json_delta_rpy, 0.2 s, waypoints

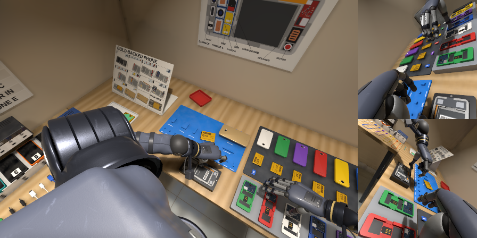R 460 -65 90, -4 26 -97, -13 96 26, 96, tips 15 -12 123, 21 106 124, 4 106 125, -13 107 122, -28 104 102. L 385 183 71, 21 -13 -97, -82 51 -25, 33, tips 16 -15 113, 16 -81 117, 6 -44 73, -10 -40 66, -22 -39 59. Base. Head 51 51. Camera 97 59 716, 39 49 -78, 78 -62 0

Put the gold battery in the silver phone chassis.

{"right": {"position": {"x": 0.2, "y": 0.2, "z": -0.3}, "thumb": {"thumb_x": 0.0, "thumb_y": 0.1, "thumb_z": 0.0}}, "left": {"position": {"x": 16.5, "y": 18.7, "z": 0.0}, "rotation": {"roll": 1.1, "pitch": 1.3, "yaw": 9.6}, "grip": 0.26, "thumb": {"thumb_x": 0.0, "thumb_y": -7.9, "thumb_z": -2.1}, "index": {"index_x": 0.4, "index_y": 8.1, "index_z": -2.5}, "middle": {"middle_x": 0.0, "middle_y": 0.0, "middle_z": -1.8}, "ring": {"ring_x": 0.1, "ring_y": 0.0, "ring_z": -1.9}, "little": {"little_x": 0.1, "little_y": 0.0, "little_z": -1.4}}, "base": {"forward": 0.1, "left": 0.1, "turn_left": 0.0}, "head": {"pan": -0.1, "tilt": 0.0}}
